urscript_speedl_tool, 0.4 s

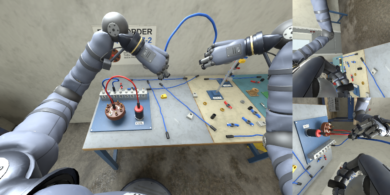R 254 255 426, -14 68 72, -97 6 -24, 10, tips 16 32 124, 24 56 125, 6 56 126, -10 42 56, -22 42 51. L 58 269 369, 41 78 47, -70 -5 71, 10, tips 15 -30 124, 25 -55 125, 7 -55 125, -10 -42 56, -22 -42 51. Base. Camera 638, 0 74 67, 100 0 0

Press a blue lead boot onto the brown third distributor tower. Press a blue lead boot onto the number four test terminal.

speedl(in_tool([-0.025, 0.030, -0.035, -0.01, 0.02, 0.03]), a=5) # right
rq_move(255) # right
set_thumb([0.000, 0.000, 0.000]) # right
set_index([0.000, 0.000, 0.000]) # right
set_middle([0.000, 0.000, 0.000]) # right
set_ring([0.000, 0.000, 0.000]) # right
set_little([0.000, 0.000, 0.000]) # right
speedl(in_tool([-0.031, 0.036, -0.064, 0.01, -0.06, -0.02]), a=5) # left
rq_move(255) # left
set_thumb([0.000, 0.000, 0.000]) # left
set_index([0.000, 0.000, 0.000]) # left
set_middle([0.000, 0.000, 0.000]) # left
set_ring([0.000, 0.000, 0.000]) # left
set_little([0.000, 0.000, 0.000]) # left
set_base([0.000, 0.000, 0.000])
